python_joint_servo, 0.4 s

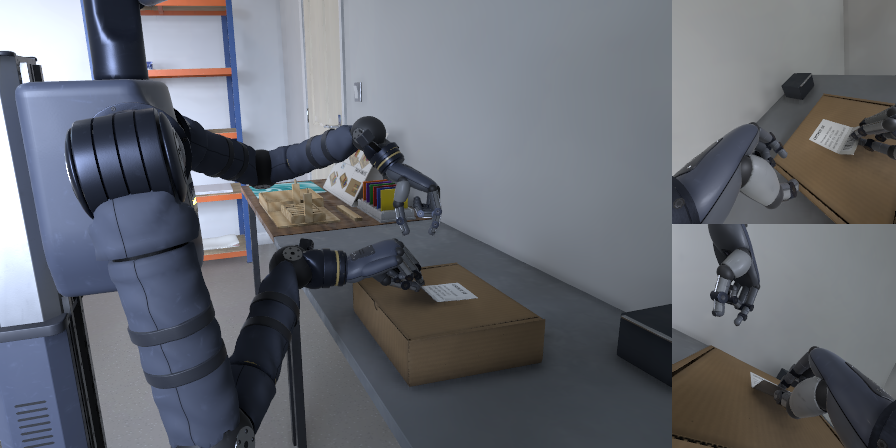R joints 8 9 -55 119 -63 -72 66, 485 -21 102, 74 -4 -67, 66 -15 74, 0, tips 15 41 123, 17 52 125, 7 45 62, -10 43 56, -22 41 51. L joints 60 45 -55 106 71 -66 25, 548 109 161, -10 -24 -97, -85 53 -5, 21, tips 15 -22 124, 15 -72 125, 6 -43 74, -10 -40 66, -22 -39 59. Torso joints 642. Base. Camera 136 -804 433, 25 94 -25, 96 -27 -4
right.servo_j([0.131, 0.155, -0.967, 2.076, -1.099, -1.265, 1.158])
right.gripper.move(0.000)
right.move_thumb(0.015, 0.041, 0.123)
right.move_index(0.017, 0.052, 0.125)
right.move_middle(0.007, 0.045, 0.062)
right.move_ring(-0.010, 0.043, 0.056)
right.move_little(-0.022, 0.041, 0.051)
left.servo_j([1.051, 0.785, -0.955, 1.855, 1.247, -1.144, 0.432])
left.gripper.move(0.021)
left.move_thumb(0.015, -0.022, 0.124)
left.move_index(0.015, -0.072, 0.125)
left.move_middle(0.006, -0.043, 0.074)
left.move_ring(-0.010, -0.040, 0.066)
left.move_little(-0.022, -0.039, 0.059)
torso.move(0.642)
base.move(0.000, 0.000, 0.000)

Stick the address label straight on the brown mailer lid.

right.servo_j([0.131, 0.155, -0.967, 2.077, -1.098, -1.265, 1.157])
right.move_thumb(0.019, 0.053, 0.119)
right.move_index(0.019, 0.039, 0.119)
right.move_little(-0.021, 0.041, 0.052)
left.servo_j([1.085, 0.699, -0.977, 1.731, 1.351, -1.152, 0.133])
left.gripper.move(0.023)
left.move_thumb(0.015, -0.021, 0.124)
left.move_index(0.014, -0.073, 0.125)
left.move_ring(-0.010, -0.040, 0.067)
left.move_little(-0.021, -0.039, 0.059)
